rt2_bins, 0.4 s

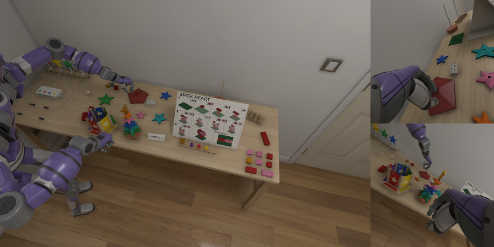R 444 -199 972, 0 -1 -100, 64 77 0, 12, tips 15 34 124, 24 61 125, 6 60 125, -10 40 66. L 627 302 840, 1 0 -100, -98 -21 -1, 12, tips 15 -34 125, 24 -60 125, 6 -61 126, -10 -40 66. Base. Camera 621 -831 1909, 21 55 -80, 94 -34 2

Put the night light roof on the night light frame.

0 128 128 128 128 128 128 221 128 128 128 128 128 128 128 128 128 128 128 128 151 150 117 127 129 129 224 128 128 128 128 128 128 128 128 128 128 128 128 128 128 128
